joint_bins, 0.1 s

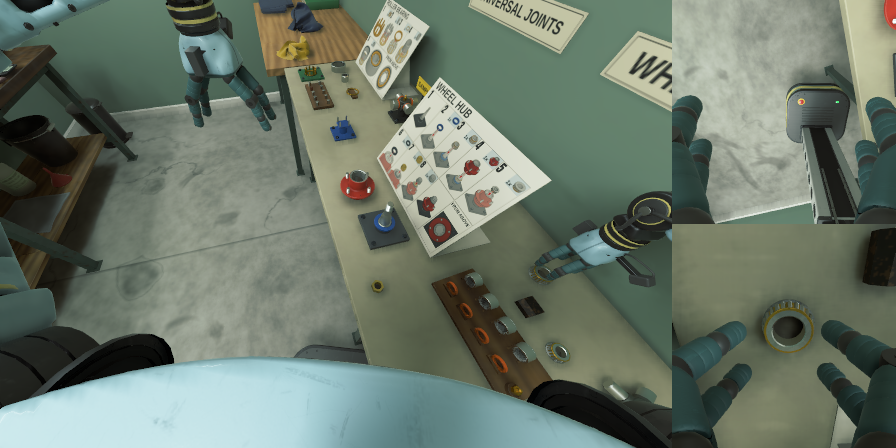R joints 102 90 -118 95 -91 74 74, 390 -515 57, -1 1 -100, -34 94 1, 52, tips 18 -34 131, 19 34 131, -19 34 131, -19 -34 131. L joints 124 42 -108 82 -67 99 -53, 516 240 323, 0 0 -100, 0 -100 0, 112, tips 19 66 131, 19 -66 131, -19 -66 131, -19 66 131. Torso joints 735. Base. Head 6 57. Camera 124 5 572, 55 5 -84, 10 -100 0

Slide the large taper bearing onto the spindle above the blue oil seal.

128 128 128 128 128 128 128 118 128 128 128 128 128 128 128 128 128 128 128 128 128 128 128 128 128 128 128 255 128 128 128 128 128 128 128 128 128 128 128 128 128 128 128 128 128 128
